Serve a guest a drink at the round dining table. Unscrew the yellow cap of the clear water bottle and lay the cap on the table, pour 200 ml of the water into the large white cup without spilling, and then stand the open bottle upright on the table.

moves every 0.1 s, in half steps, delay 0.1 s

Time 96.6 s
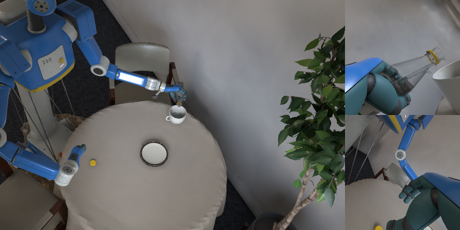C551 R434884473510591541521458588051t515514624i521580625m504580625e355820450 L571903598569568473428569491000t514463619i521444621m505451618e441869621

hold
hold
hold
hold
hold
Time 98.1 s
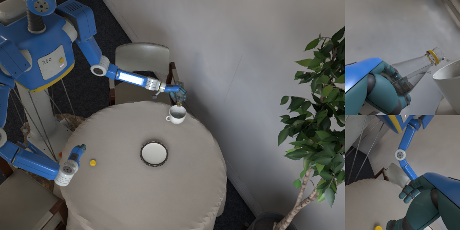C551 R434884473510591541521458588051t515514624i521580625m504580625e355820450 L571903598569568473428569491000t514463619i521444621m505451618e441869621

hold
hold
hold
hold
hold
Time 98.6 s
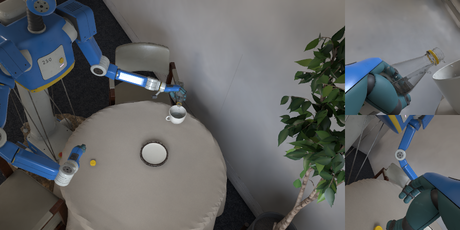C551 R434884473510591541521458588051t515514624i521580625m504580625e355820450 L571903598569568473428569491000t514463619i521444621m505451618e441869621

hold
hold
hold
hold
L497498498
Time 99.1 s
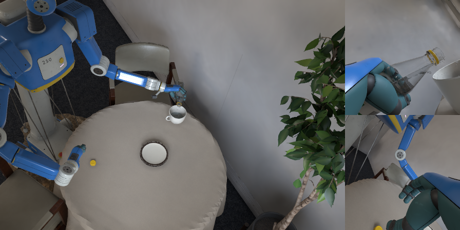C551 R434884473510591541521458588051t515514624i521580625m504580625e355820450 L571903598569568473428569491000t514463619i521444621m505451618e441869621

L498498496503500499500
L497498493504500500500
L498496492504500500500
L497496493
L497498493503500499500
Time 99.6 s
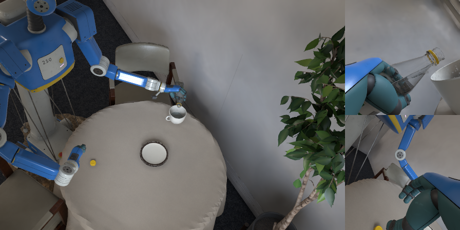C551 R434884473510591541521458588051t515514624i521580625m504580625e355820450 L571903597569568474428569493000t514463619i521444621m505451618e441869620

L496498495504500500500
L498496496504500500500
L497496501504500500500
hold
L497498501503500499500
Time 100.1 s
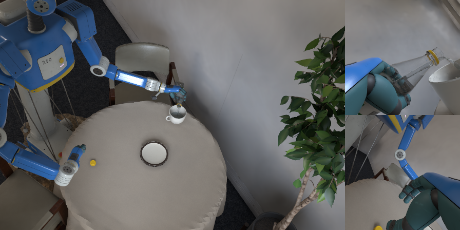C551 R434884473510591541521458588051t515514624i521580625m504580625e355820450 L570902597569569476428570494000t514463619i521444621m505451618e441869621

L498498499503500499500
L498498499503500499500
hold
hold
hold
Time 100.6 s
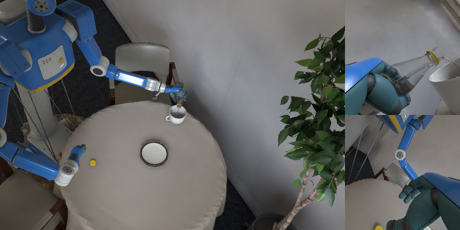C551 R434884473510591541521458588051t515514624i521580625m504580625e355820450 L570902597569569477429570495000t514463619i521444621m505451618e441869620

hold
hold
hold
hold
hold
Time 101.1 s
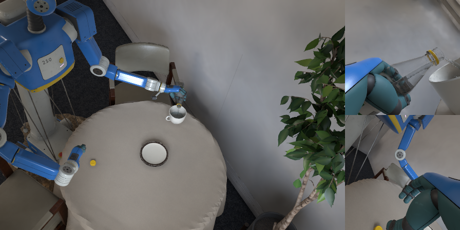C551 R434884473510591541521458588051t515514624i521580625m504580625e355820450 L570902597569569477429570495000t514463619i521444621m505451618e441869620

hold
hold
hold
hold
hold
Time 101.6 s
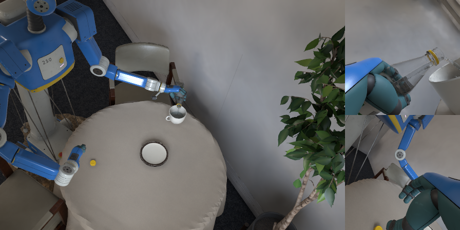C551 R434884473510591541521458588051t515514624i521580625m504580625e355820450 L570902597569569477429570495000t514463619i521444621m505451618e441869620

hold
hold
hold
hold
hold
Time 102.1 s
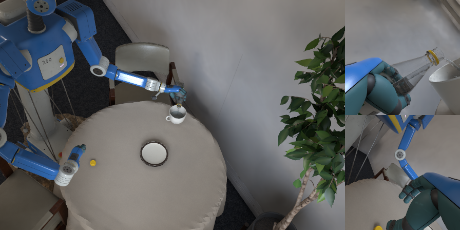C551 R434884473510591541521458588051t515514624i521580625m504580625e355820450 L570902597569569477429570495000t514463619i521444621m505451618e441869620

hold
hold
hold
hold
hold
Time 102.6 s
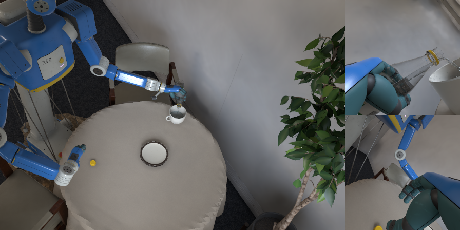C551 R434884473510591541521458588051t515514624i521580625m504580625e355820450 L570902597569569477429570495000t514463619i521444621m505451618e441869620

hold
hold
hold
hold
hold
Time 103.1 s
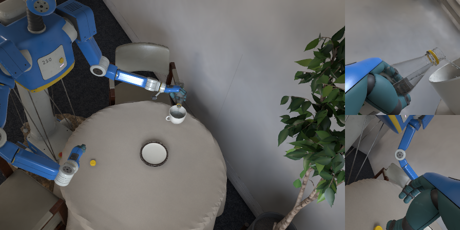C551 R434884473510591541521458588051t515514624i521580625m504580625e355820450 L570902597569569477429570495000t514463619i521444621m505451618e441869620

hold
hold
hold
hold
hold
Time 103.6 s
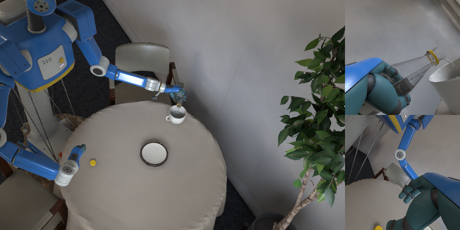C551 R434884473510591541521458588051t515514624i521580625m504580625e355820450 L570902597569569477429570495000t514463619i521444621m505451618e441869620

hold
hold
hold
hold
hold
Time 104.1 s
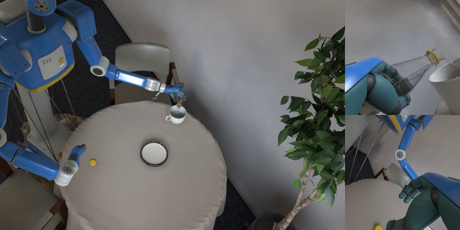C551 R434884473510591541521458588051t515514624i521580625m504580625e355820450 L570902597569569477429570495000t514463619i521444621m505451618e441869620

L498498499503500499500
hold
L498496499504500500500
hold
L497498501504500500500
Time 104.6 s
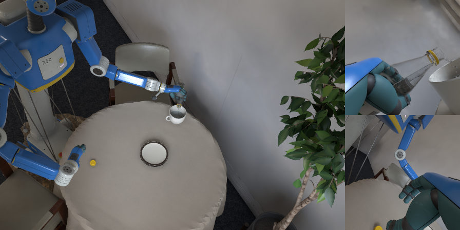C551 R434884473510591541521458588051t515514624i521580625m504580625e355820450 L571902597569569478429570497000t514463619i521444621m505451618e441869621

hold
L497498501504500500500
L497496501
L497496501503500499500
hold
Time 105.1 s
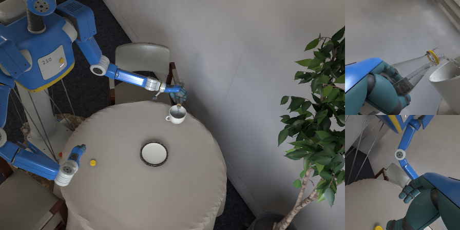C551 R434884473510591541521458588051t515514624i521580625m504580625e355820450 L570901597569570480429570498000t514463619i521444621m505451618e441869622

hold
hold
hold
hold
hold
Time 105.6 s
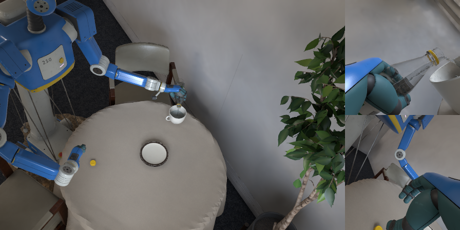C551 R434884473510591541521458588051t515514624i521580625m504580625e355820450 L570901597569570480429570499000t514462619i521444621m505451618e441869622

hold
hold
hold
hold
hold
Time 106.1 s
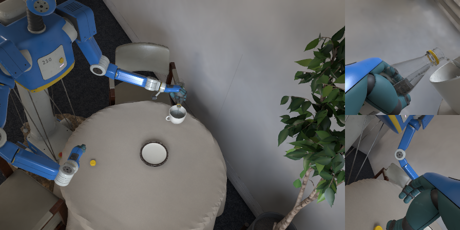C551 R434884473510591541521458588051t515514624i521580625m504580625e355820450 L570901597569570480429570499000t514462619i521444621m505451618e441869622

hold
hold
hold
hold
hold
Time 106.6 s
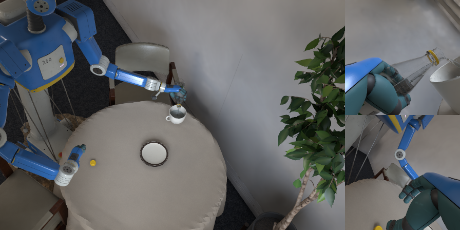C551 R434884473510591541521458588051t515514624i521580625m504580625e355820450 L570901597569570480429570499000t514462619i521444621m505451618e441869622

hold
hold
hold
hold
hold
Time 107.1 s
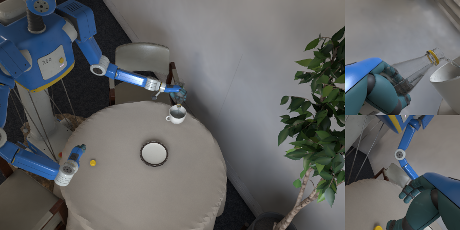C551 R434884473510591541521458588051t515514624i521580625m504580625e355820450 L570901597569570480429570499000t514462619i521444621m505451618e441869622

hold
hold
hold
hold
hold
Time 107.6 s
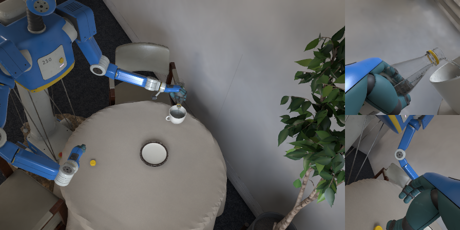C551 R434884473510591541521458588051t515514624i521580625m504580625e355820450 L570901597569570480429570499000t514462619i521444621m505451618e441869622

hold
hold
hold
hold
hold
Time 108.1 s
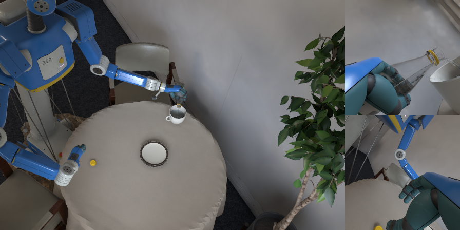C551 R434884473510591541521458588051t515514624i521580625m504580625e355820450 L570901597569570480429570499000t514462619i521444621m505451618e441869622

hold
hold
hold
hold
hold
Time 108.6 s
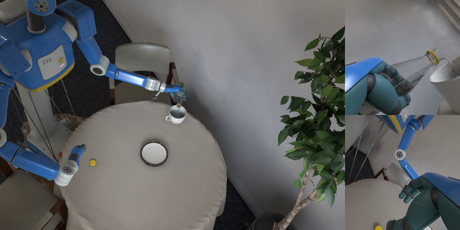C551 R434884473510591541521458588051t515514624i521580625m504580625e355820450 L570901597569570480429570499000t514462619i521444621m505451618e441869622

hold
hold
hold
L497506498490500501500
L498512496478500501500
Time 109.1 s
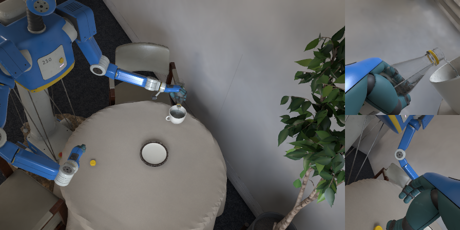C551 R434884473510591541521458588051t515514624i521580625m504580625e355820450 L570901597569570480429570498000t514462619i521444621m505451618e441869621

L497516493468500502500
L498514492466500503500
L499510495463500504500
L498498496461500503500
L497488501461500503500
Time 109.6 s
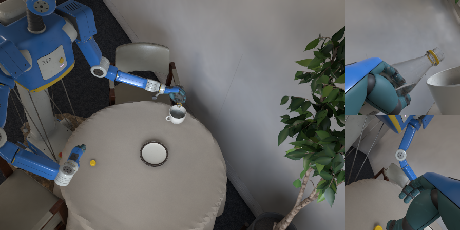C551 R434884473510591541521458588051t515514624i521580625m504580625e355820450 L570904595567563461427565478000t514462619i521444621m505451618e442869618

L497480501463500504500
L499474502463500504500
L496474502464500502500
L484472504464502502500
L474470505468504502500
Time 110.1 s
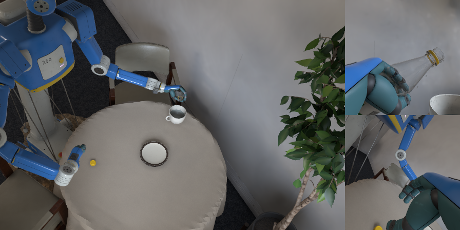C551 R434884473510591541521458588051t515514624i521580625m504580625e355821450 L570898594566548442425552458000t514462619i521444621m505451618e441869624

L477480503480504502500
L488492500
hold
hold
hold
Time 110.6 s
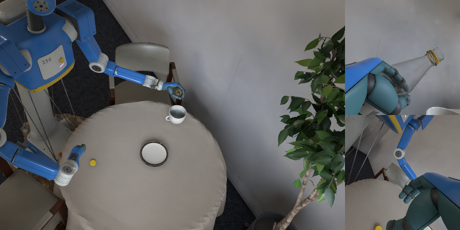C551 R434884473510591541521458588051t515514624i521580625m504580625e355821450 L567895595564541435424545454000t514462619i521444621m505451618e439870627

hold
L497498501
hold
hold
hold
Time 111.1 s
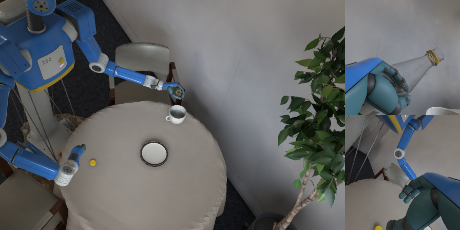C551 R434884473510591541521458588051t515514624i521580625m504580625e355821450 L567894595564541435424545454000t514462619i521444621m505451618e439869627

hold
hold
hold
hold
hold
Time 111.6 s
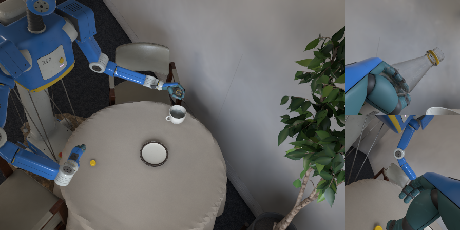C551 R434884473510591541521458588051t515514624i521580625m504580625e355821450 L567894595564541435424545454000t514462619i521444621m505451618e439869627

L485490498490502501500
L469482493480506502500
L452474487475510504500
L439472482472514504500
L428472473469516505500
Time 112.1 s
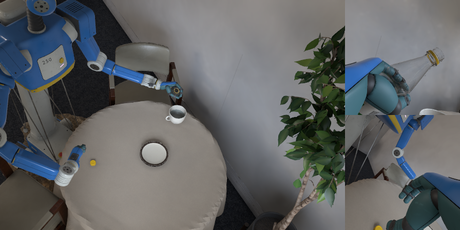C551 R434884473510591541521458588051t515514624i521580625m504580625e355821450 L560890592560532427421537452000t514462619i521444621m505451618e432870634

L421474465468520507500
L416478457468522507500
L414482453470522508500
L410486444472524509500
L409488439473526510500
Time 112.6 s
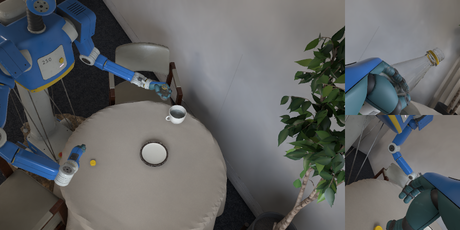C551 R434884473510591541521458588051t515514624i521580625m504580625e355821450 L539884582544513411411519458000t514462619i521444621m505451618e420869644

L409492434475528511500
L411494431477528512500
L411498426479528511500e481496512
L412502424482528510500
L414504421484530511500
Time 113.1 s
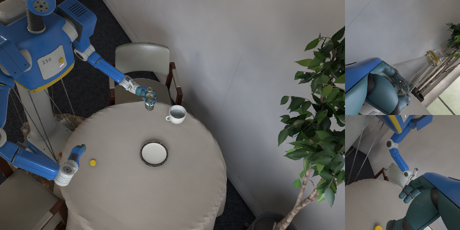C551 R434884473510591541521458588051t515514624i521580625m504580625e355821450 L515882564522496402402502478000t514462619i521444621m505451618e413868648

L418506419487530511500
L421510418490530508500
L423512419492530505500
L426514421495530504500
L428516422497530505500
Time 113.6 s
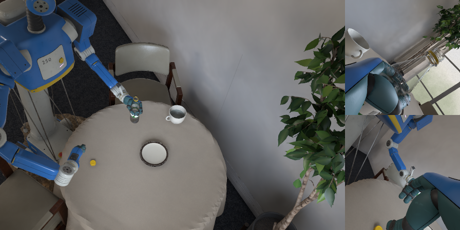C551 R434884473510591541521458588051t515514624i521580625m504580625e355821450 L494883543497487401400493504000t513462619i521444621m505451618e417868647

L432518427499526502500
L434518431500524500500e523506477
L438516435501524498500e523506474
L446518442503522499500e523506477
L454518449502516501500e521506477
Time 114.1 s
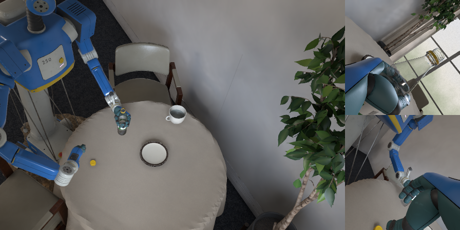C551 R434884473510591541521458588051t515514624i521580625m504580625e355820450 L478887527477485404403492524000t513462619i521444621m505451618e421869643

L460516458500512500500e518504478
L468514467500510500500e511502481
L475512476501508498500
L483512485
L489510491
